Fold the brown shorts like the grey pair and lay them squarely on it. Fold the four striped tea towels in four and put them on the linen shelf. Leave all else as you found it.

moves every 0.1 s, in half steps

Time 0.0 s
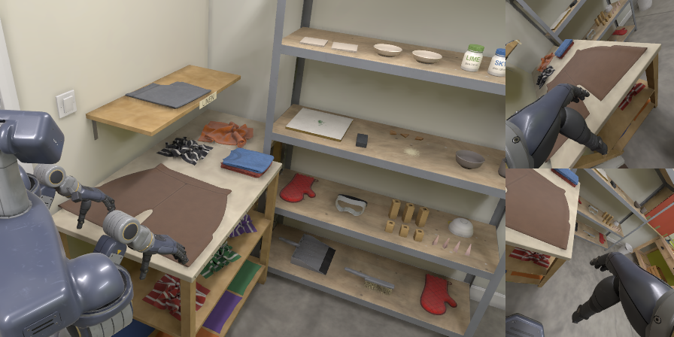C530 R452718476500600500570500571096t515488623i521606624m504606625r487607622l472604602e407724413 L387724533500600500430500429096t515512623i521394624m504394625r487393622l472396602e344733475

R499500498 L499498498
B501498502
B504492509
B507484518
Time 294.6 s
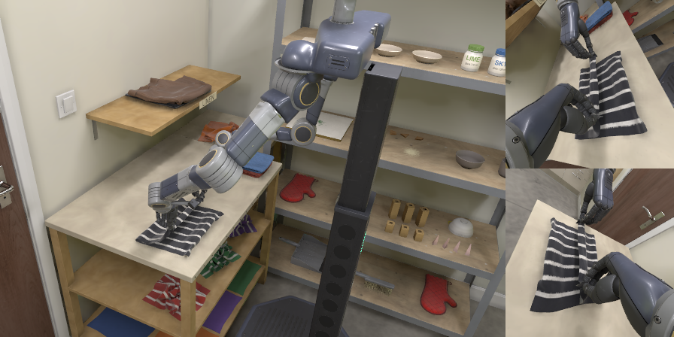C530 R467738596496600501425498434000t516541622i521555625m504554625r487551622l473553609e560666607 L447738546497600501497501400000t516459623i521445625m504446625r488451621l472449609e491639482

R536538486498496492500 L536538488496504493500
R538538486499498496500 L536538486
R536536488 L536536486
R529530490 L530528490
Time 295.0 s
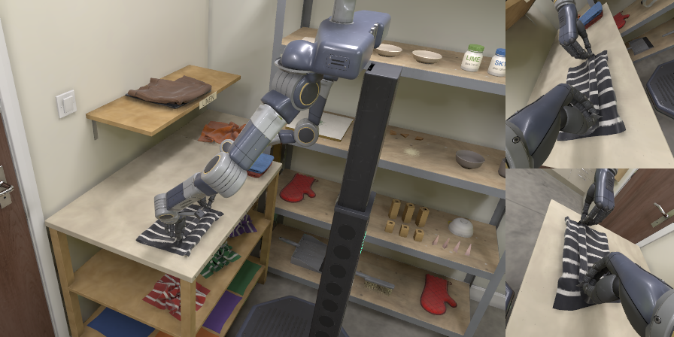C530 R475746593500600500426500432000t516541622i521555625m504554625r487551622l473553609e564667608 L455747543500600500495500400000t516459623i521445625m504446625r488451621l472449609e495643483

R521522494 L521520492
R512510497 L511510495
hold
hold
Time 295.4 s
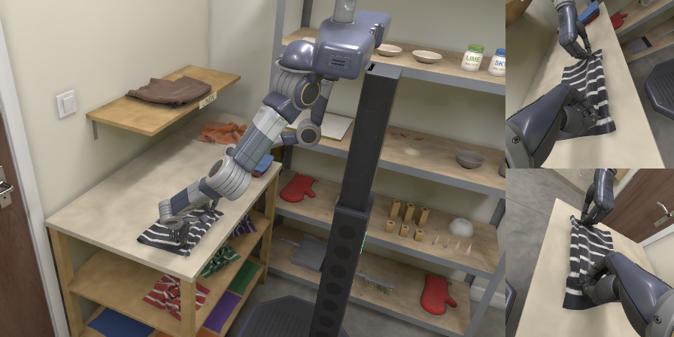C530 R477749592499600500426500432000t516541622i521555625m504554625r487551622l473553609e565668609 L457750542500600500495500400000t516459623i521445625m504446625r488451621l472449609e497645483

hold
R506504500 L506504500
R510510499 L510510499
R510514499 L510512499
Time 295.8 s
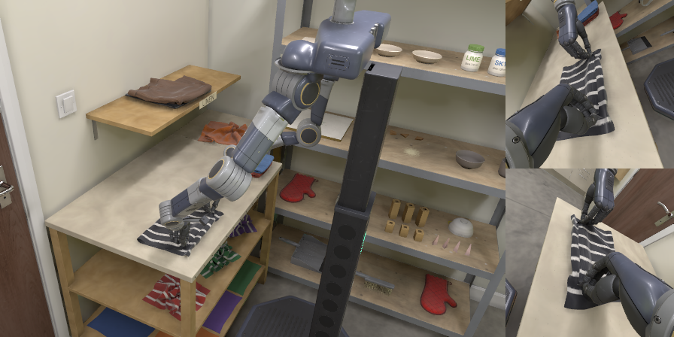C530 R478751592499600500426500432000t516541622i521555625m504554625r487551622l473553609e565668609 L458751542500600500495500400000t516459623i521445625m504446625r488451621l472449609e498646484

R510512499 L510512499
R510512499 L510512499
R510512499 L510510499
R507506502 L506506500
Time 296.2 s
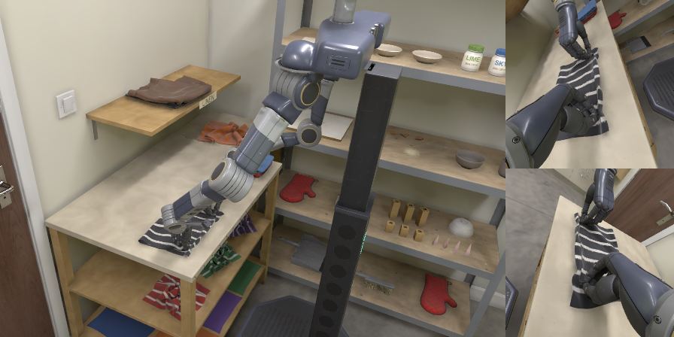C530 R480754592499600500426500432000t516541622i521555625m504554625r487551622l473553609e566668609 L460754541500600500495500400000t516459623i521445625m504446625r488451621l472449609e499648485

R504502501
hold
hold
Ri500496499
Rt500500499i500501500m500503500r500505500l499505501 Lt500499499i500501499m500498499r499494501l499495501
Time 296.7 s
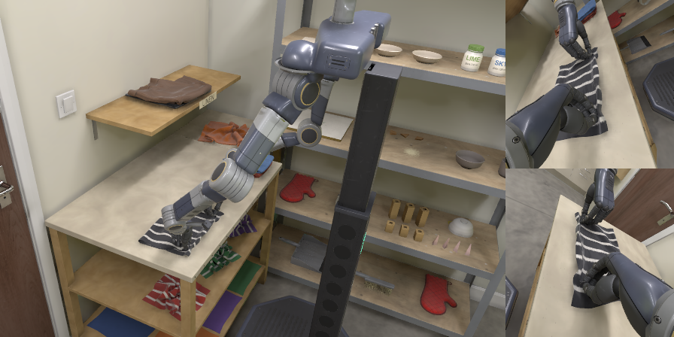C530 R480754592499600500426500432000t516541623i521555625m504554625r487551622l473553609e566668609 L460754541500600500495500400000t516459623i521445625m504446625r488451621l472449609e499648485

Rt499489502i500509501m500511501r500514501l498513501 Lt499510501i500491500m500489500r500489501l498487501
Rt499482502i500515501m500513500r500519501l498517501 Lt499518501i500485500m500484500r500478501l500482500
Rt499482502i500514500m500514500r500512500l500512500 Lt499518501i500485500r500483500
Rr500509499l501508499 Li500491500m500491500
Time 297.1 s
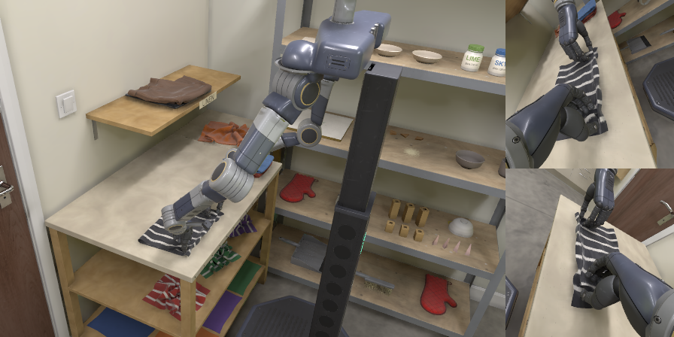C530 R480754592499600500426500432029t515525624i521569625m504568625r487568622l471569610e566668609 L460754541500600500495500400029t515475624i521431625m504431625r487431622l472431610e499648485

R502498501i500503500l502505499 Lt500505500r500495499l501494499
hold
hold
Rl500501500
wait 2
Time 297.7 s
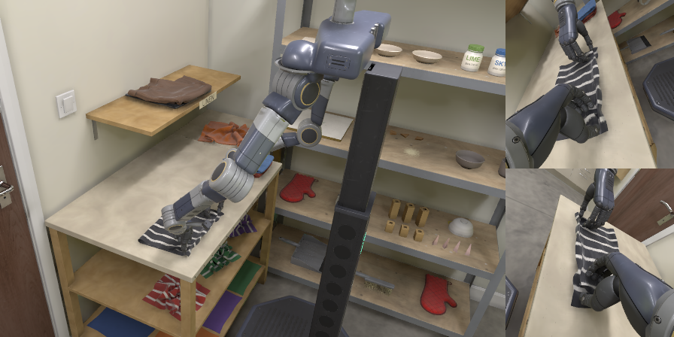C530 R480754592499600500426500432034t515522624i521571625m504571625r487572622l473573609e566668609 L460754541500600500495500400034t515478624i521429625m504429625r487428621l473427609e499648485

R502492501 L502492499
R502484501500502500500 L502482499500498500500
R505476503500504500500 L504474499500494500500e507490478
R505470503500504500500 L506470498500494500500e507486473
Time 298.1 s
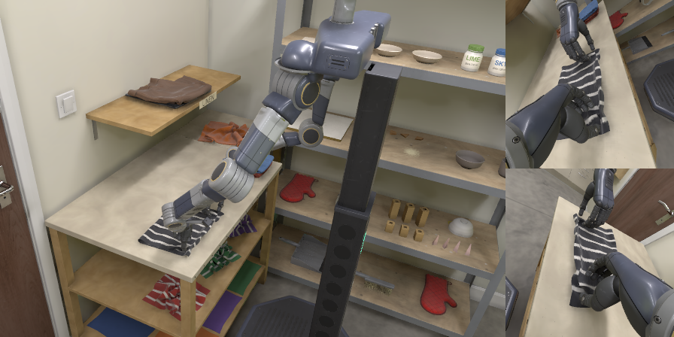C530 R480751592500600500425500434034t515522624i521571626m504571625r487572622l473574609e568668610 L460751541500600500497500400034t515478624i521429625m504429625r487428621l473427609e500646482

R506466500500504500500 L503466497500494500500e504480474
R505468503500504500500 L501466498500494500500
R503474503500504500500 L502474499500496500500
R502482501 L504482499
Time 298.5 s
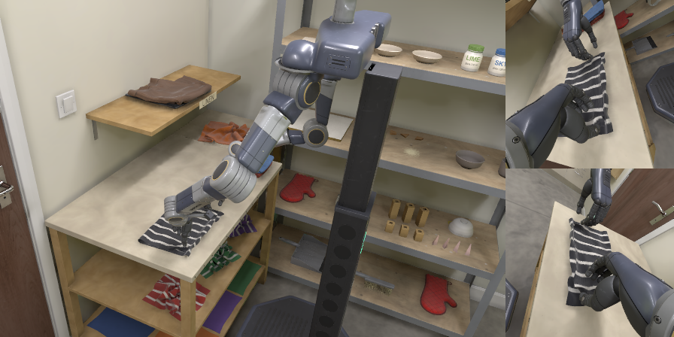C530 R481744592500600500423500436034t515522624i521571626m504571625r487572622l473574609e572669611 L460745540500600500501500400034t515478624i521429625m504429625r487428621l473427609e500642477

R502490501 L502490499500498500500
L502496501
hold
hold
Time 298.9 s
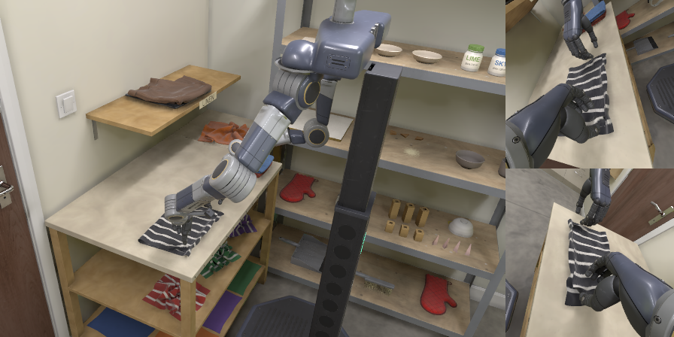C530 R481743592500600500423500436034t515522624i521571625m504571625r487572622l473574609e572669612 L460743540500600500502500400034t515478624i521429625m504429625r487428621l473427609e500641476

R501498504t500497500i500504500m500504500r500504500l500504500 L502496501501494502500t500504500i500495500m500495500r500496500l500495500
R499496504500498500500 L503494505503486503500t500508500i500492500m500492500r500492500l500493500
R498492507498494501500 L504492507507476502500r500493500
R494492510499492502500 L505492511509470502500l500495500
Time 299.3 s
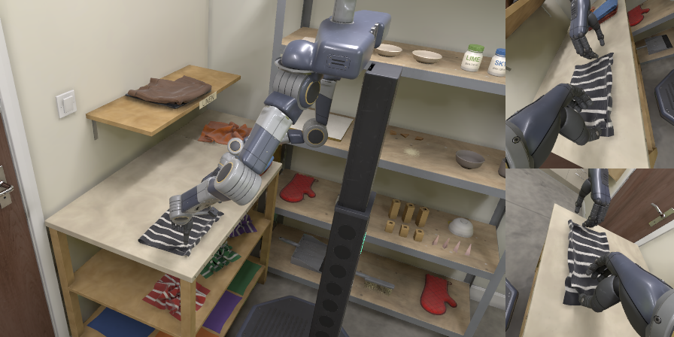C530 R480742593499600500425499434041t515519624i521575626m504575625r487575622l473577609e571669611 L460742541499600503516504401048t515485624i521422625m504421625r487421621l473420609e503642474

R493492512501492502500 L508492514511468503500
R495492512500494500500 L508492514511468503500
R494492510500494500500 L508494516509468504500
R494494510500492500500 L509494518509468502500
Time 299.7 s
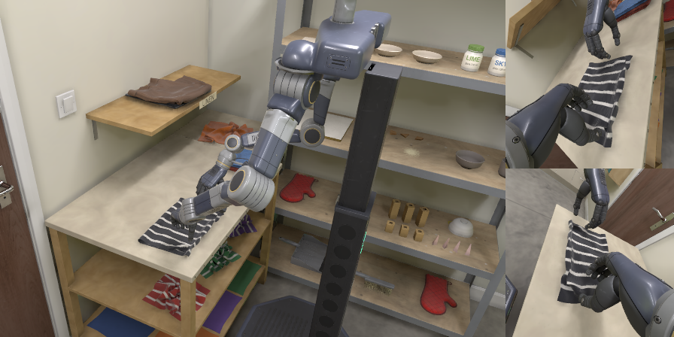C530 R478741595499600500429499430041t515519624i521575626m504575625r487575622l473577609e569668610 L461741545495599510539512409050t515486624i521421625m504421625r487420621l472418609e511644471

R494494510500492500500 L508494521507468502500
R494496510500492500500 L508496523503468503500
R495496512500492500500 L510496524502466501500
R495494512500492500500 L509494527502466501500e442476509
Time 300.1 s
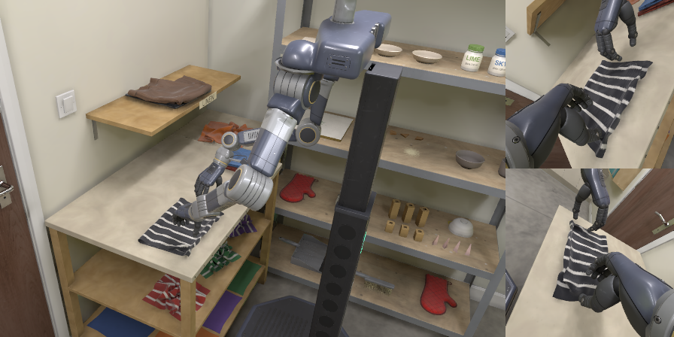C530 R476740598499600500433499426041t515519624i521575626m504575625r487575622l473577609e565667610 L463740550491599512561515422050t515486624i521421625m504421625r487420621l472418609e510643471

R496496509500492500500 L510494530501468502500e441482520
R494496510500492500500 L512496532501468504500e461500527
R494496510500492500500 L513498534501466504500
R492496510500492500500 L516498537501466502500
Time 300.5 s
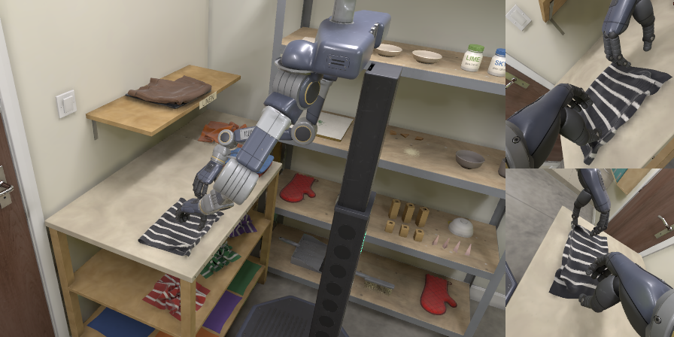C530 R474740600500600500438500422041t515519624i521575626m504575625r487575622l473577609e561667609 L465740557487599510579517440050t515486624i521421625m504421625r487420621l472418609e502643476

R490496511500492500500 L519498542499468498500
R487496514500492500500 L521498548497470497500
R479496516500492500500 L523500558497470495500
R475496517501492502500 L525502566497470495500
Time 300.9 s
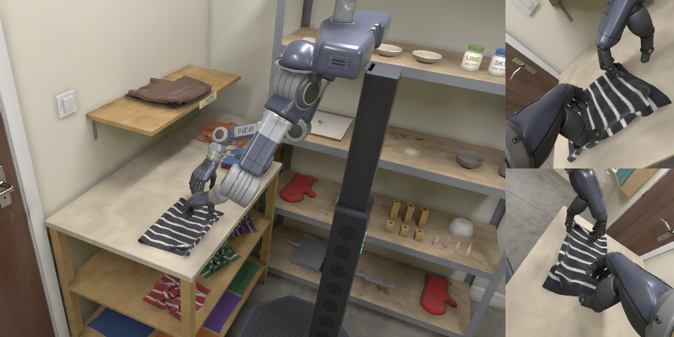C530 R470739603499600500443500418041t515519624i521575626m504575625r487575622l473577609e554665610 L469740568488599505591513461050t515486624i521421625m504421625r487420621l472418609e505651485

R474496517501490502500 L528504569497470495500
R473496515500490500500 L530504569497470495500
R473496513500490500500 L528504567498474494500
R474498511500488500500 L525506564498480494500e555538576
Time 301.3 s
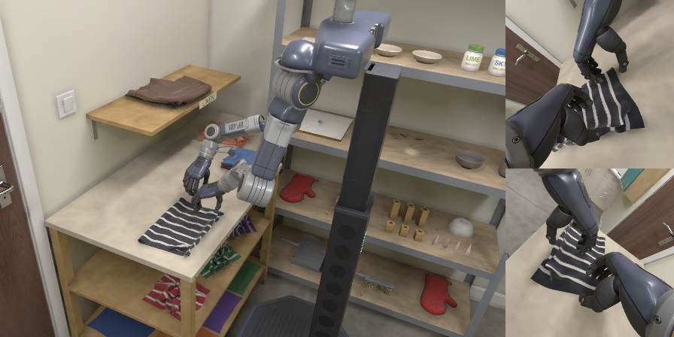C530 R464739606499600500450499413041t515519624i521575626m504575625r487575622l473577609e544661612 L475741583493600501598507480050t515486624i521421625m504421625r487420621l472418609e516663502

R476496510500490500500 L522506552498486494500
R480496509500490500500 L517508541499490496500
R481496507500490500500 L514508536499490496500
R483496506501492502500 L514508536501490496500
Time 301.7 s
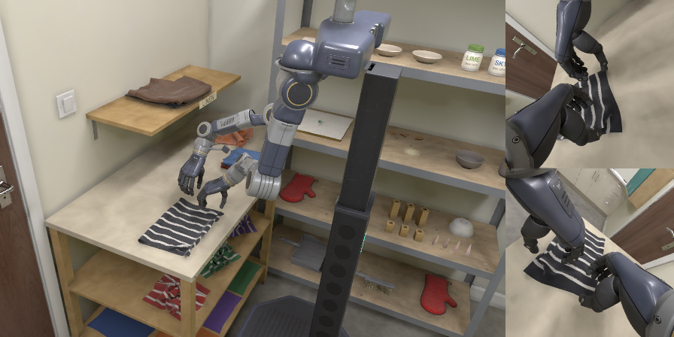C530 R459738608500600500457499410041t515519624i521575626m504575625r487575622l473577609e535656616 L480744592497600499599503489050t515486624i521421625m504421625r487420621l472418609e521667515

R485498506502494501500 L511504534501492498500
R493498504 L506500521
L504498507500498500500
hold
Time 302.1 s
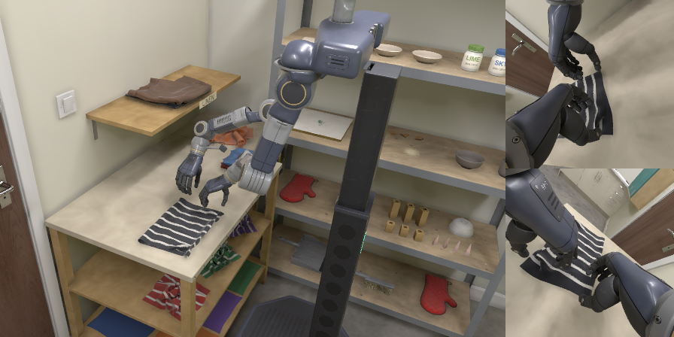C530 R457738609499600501458500409041t515519624i521575626m504575625r487575622l473577609e531653617 L481744596498600499600502492050t515486624i521421625m504421625r487420621l472418609e516666520

R503498497 L502498499
hold
hold
hold
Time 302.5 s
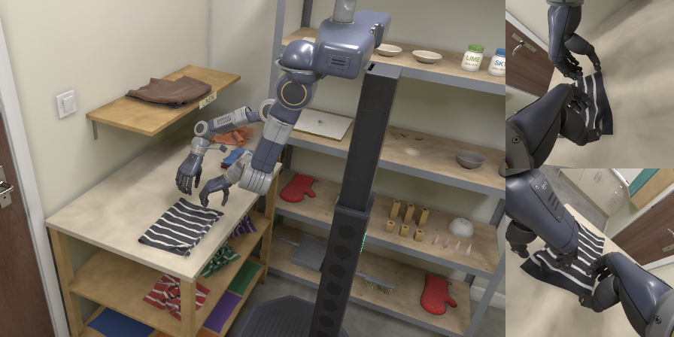C530 R457738609499600500458500409041t515519624i521575626m504575625r487575622l473577609e531653618 L480744596498600499600502492050t515486624i521421625m504421625r487420621l472418609e516666520

hold
hold
R503496497 L501498498
hold
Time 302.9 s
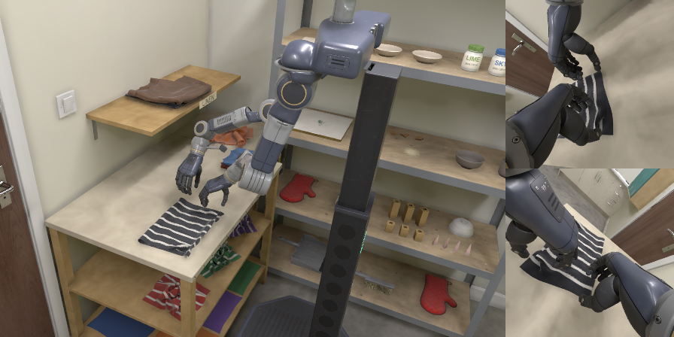C530 R457738609499600501458500409041t515519624i521575626m504575625r487575622l473577609e531653617 L480744596498600499600502492050t515486624i521421625m504421625r487420621l472418609e516666520

hold
hold
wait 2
Re498506494 Le497508497
R504496499e502516491 Le498514494
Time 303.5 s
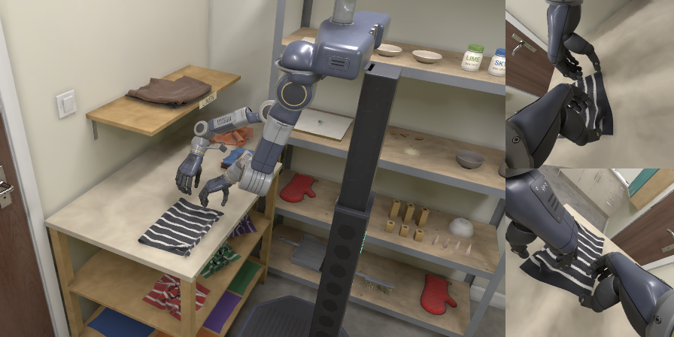C530 R457738609499600500459500409041t515519624i521575626m504575625r487575622l473577609e531654617 L480744596498600499600502492050t515486624i521421625m504421625r487420621l472418609e516666520

Re506524490 Le500518494
Re504524493 Le502520493
Re505528495 Le504526493
Re507534494 L502496499e504530491
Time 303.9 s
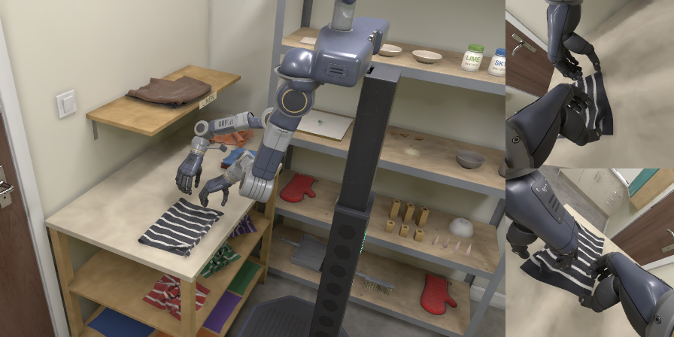C530 R457738609499600500458500409041t515519624i521575626m504575625r487575622l473577609e534660614 L480744596498600499600502492050t515486624i521421625m504421625r487420621l472418609e517671518

R502498499e507536494 Le504534491
Re505538495 Le504536493
Re505540495 Le504538493
Re503540495 Le502540493
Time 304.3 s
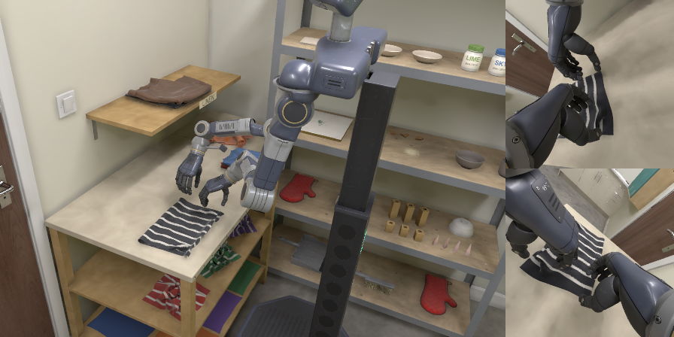C530 R457738609499600501459500409041t515519624i521575626m504575625r487575622l473577609e536669613 L480744596498600499600502492050t515486624i521421625m504421625r487420621l472418609e518679517

Re501540496 Le501540496
Re501540496 Le501540496
Re499540496 Le499540496
Re497538497 Le497540497
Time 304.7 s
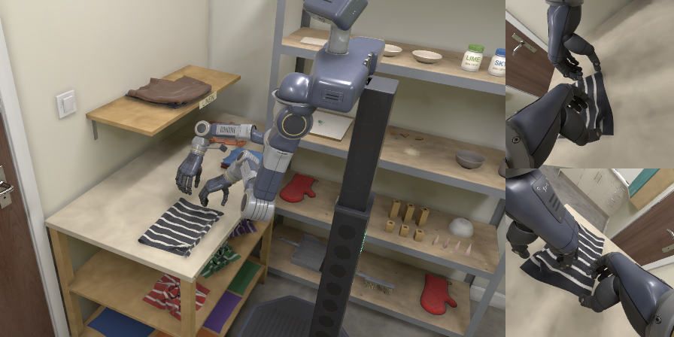C530 R457738609499600501458500409041t515519624i521575626m504575625r487575622l473577609e537678611 L480744596498600499600502492050t515486624i521421625m504421625r487420621l472418609e519688516

Re497538497 Le494538500
Re495536497 Le492538500
Re495536497 Le492538500
Re494536500 Le490538501
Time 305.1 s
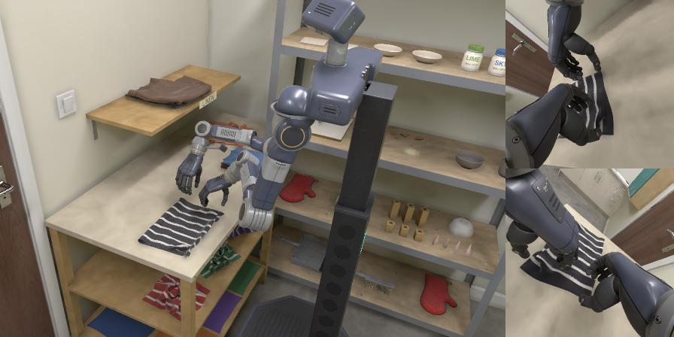C530 R457738609499600500458500409041t515519624i521575626m504575625r487575622l473577609e537687610 L480744596498600499600502492050t515486624i521421625m504421625r487420621l472418609e518697516

Re494536500 L502500499e488538503
Re491534498 Le486536504
Re491532498 Le485536504
Re489532499 Le483534505
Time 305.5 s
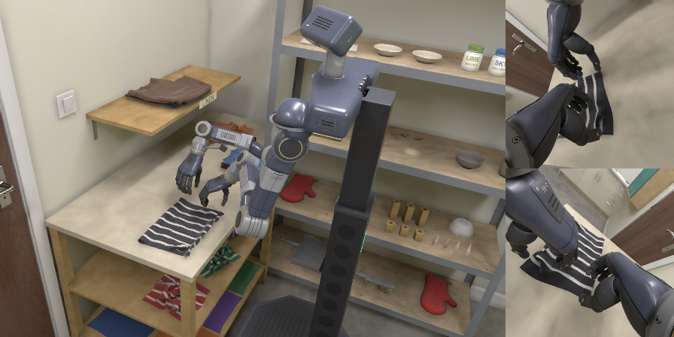C530 R457738609499600500458500409041t515519624i521575626m504575625r487575622l473577609e536695610 L480744596498600499600502492050t515486624i521421625m504421625r487420621l472418609e516705516

R502500499e489532499 Le483534505
Re489530499 Le483532506
Re492524500 Le485524506
Re492516500 L502500499e489518505
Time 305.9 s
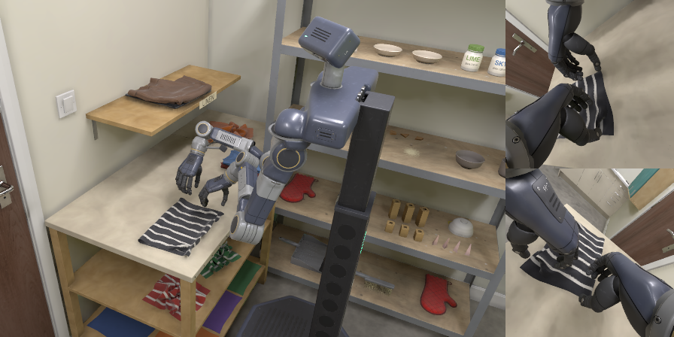C530 R457738609499600500458500409041t515519624i521575626m504575625r487575622l473577609e535702609 L480744596498600499600502492050t515486624i521421625m504421625r487420621l472418609e512712517

R502500499e494512500 Le493514504
Re494508502
hold
hold
hold
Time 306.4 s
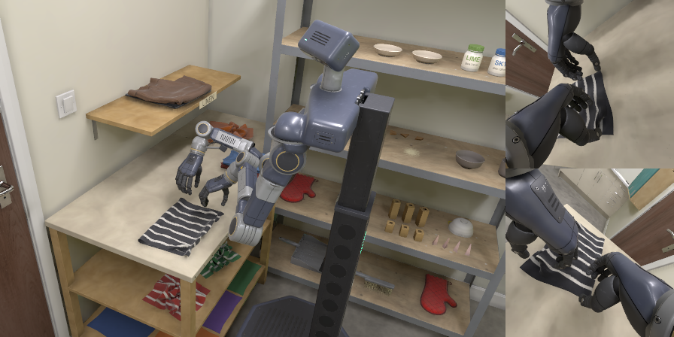C530 R457738609499600500458500409041t515519624i521575626m504575625r487575622l473577609e534704609 L480744596498600499600502492050t515486624i521421625m504421625r487420621l472418609e511714518

R496506499498496501500 L502504499
R489512497498492501500 L502508499
R480518495500488500500 L502512499
R473524493500484500500 L502514499
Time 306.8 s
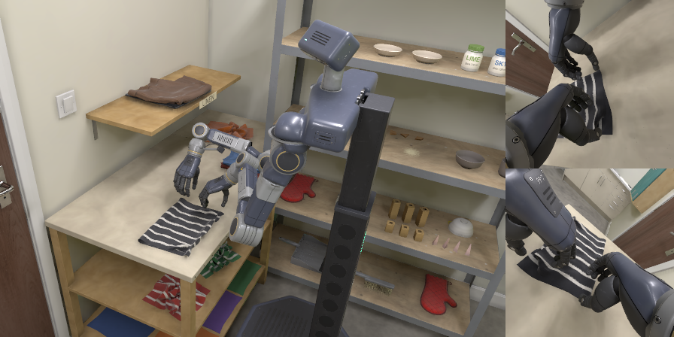C530 R454740608499600500464499407041t515519624i521575626m504575625r487575622l473577609e531702610 L480745596498600499600502492050t515486624i521421625m504421625r487420621l472418609e512714518

R471526493498484501500 L502514499
R473524493499484502500 L502514499
R480520493501488502500 L502512499
R486514495501492502500 L502508499
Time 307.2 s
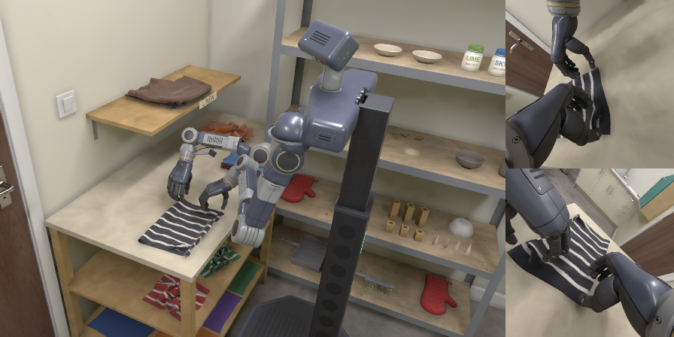C530 R448746606499600499475499403041t515519624i521575626m504575625r487575622l473577609e524696613 L480748596498600499600502492050t515486624i521421625m504421625r487420621l472418609e514715517

R493506498
R498500501500498500500
L502500499
hold
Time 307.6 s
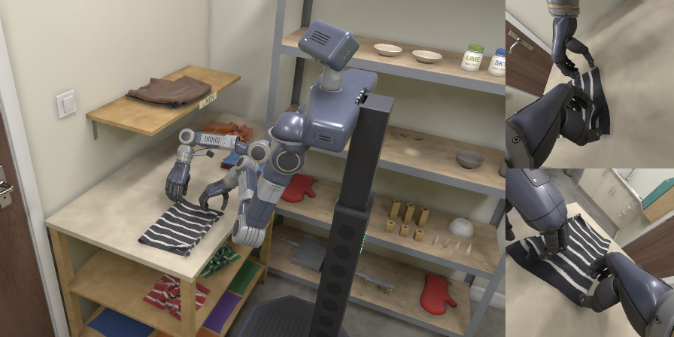C530 R447747606499600499477499403041t515519624i521575626m504575625r487575622l473577609e523694614 L480749596498600499600502492050t515486624i521421625m504421625r487420621l472418609e514715517

R504500499
R504504499 L500502500
R504510499 L498506501
R504518499 L496512501
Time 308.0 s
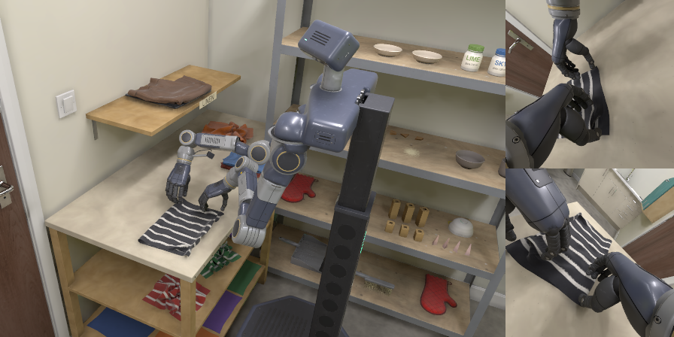C530 R447749606499600499477499403041t515519624i521575626m504575625r487575622l473577609e523695614 L480750596498600499600502492050t515486624i521421625m504421625r487420621l472418609e514715517

R504524499 L494516500501500502500
R504526499 L496520499e501504496
R504524499 L500520500e501504496
R504518499 L502516499e501502498
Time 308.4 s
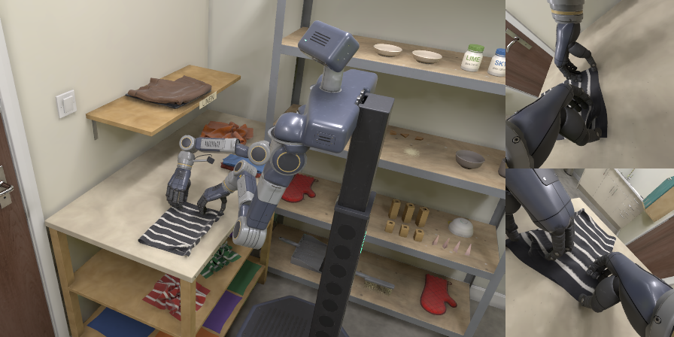C530 R447754606499600499477499403041t515519624i521575626m504575625r487575622l473577609e523696615 L479754596497600500600503492050t515486624i521421625m504421625r487420621l472418609e515715516

R502512499 L502514499e503500497
R502506499 Le501500498
hold
L502504499
Rt501499500
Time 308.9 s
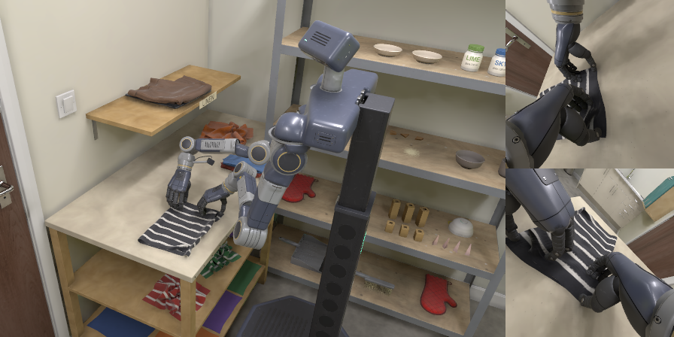C530 R447755606499600499477499403041t515519624i521575626m504575625r487575621l473577609e523695615 L479755596498600500600502492050t514486624i521421625m504421625r487420621l472418609e515715516

Rt501505500i500495500m500496500r500496500l500496500 Lt501495500i500504500m500504500r500504500l500505500
Rt500506500i500489500m500489500r500490500l500490500 L500504500t501487500i500512500m500512500r500512500l500513500
R501502498t500510500i500494500r500490500l500493500 L498504501501500502500l500513500
R500502494t500505500i500494500m500495500r500495500l500495500 L496504499t501500500i500511500m500511500r500511500l500507500
